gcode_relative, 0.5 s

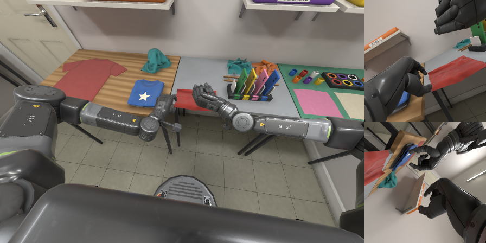R 509 -11 192, 95 28 10, -28 96 -3, 16, tips 15 25 124, 15 69 125, 6 43 74, -10 40 66, -21 39 60. L 486 106 83, 60 -23 -77, -79 0 -62, 17, tips 15 -25 124, 15 -70 125, 6 -43 74, -10 -40 66, -21 -39 59. Base. Head 8 54. Camera 97 10 556, 52 8 -85, 14 -99 -1

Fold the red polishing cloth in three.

T1 G91 G1 X0.5 Y-35.8 Z-45.0 A36.9 B39.4 C-2.7 S16.4
